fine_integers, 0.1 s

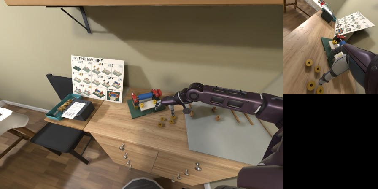R 436 -196 94, 0 1 -100, 61 79 1, 81, tips 12 -10 103, 20 88 105, 5 90 105, -8 34 56, -18 33 50. Base. Camera 132 -16 527, 72 -12 -68, -16 -99 0
43621,-19555,9379,-10199,-29696,-159,8060,1247,-1036,10328,1960,8803,10469,501,8988,10531,-817,3397,5551,-1785,3307,5001,0,0,0

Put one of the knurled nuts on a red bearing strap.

43666,-19502,5886,-10068,-29742,-174,8060,1252,-1035,10327,1960,9003,10427,499,9005,10528,-831,3408,5495,-1769,3308,5012,-2,0,-1
